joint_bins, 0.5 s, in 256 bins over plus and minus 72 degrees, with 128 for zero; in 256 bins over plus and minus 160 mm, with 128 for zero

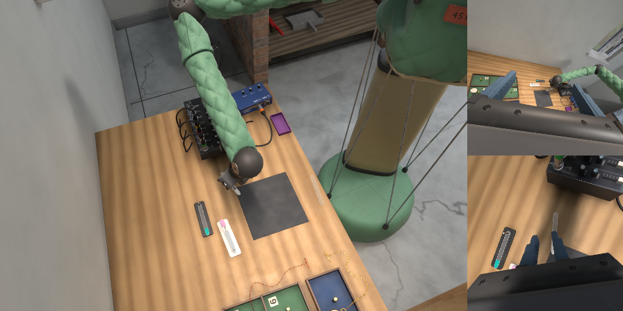R joints 36 79 -69 116 -126 92 157, 499 -588 907, -18 -43 -88, -92 40 0, 26. L joints 85 45 -74 111 -57 37 -16, 738 -24 1432, 7 -94 -32, -94 -17 29, 110. Torso joints 863. Camera 1013 -342 1896, -51 -21 -83, -27 96 -8

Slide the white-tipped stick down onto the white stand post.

122 128 128 123 135 123 146 60 128 128 128 128 128 128 128 255 128
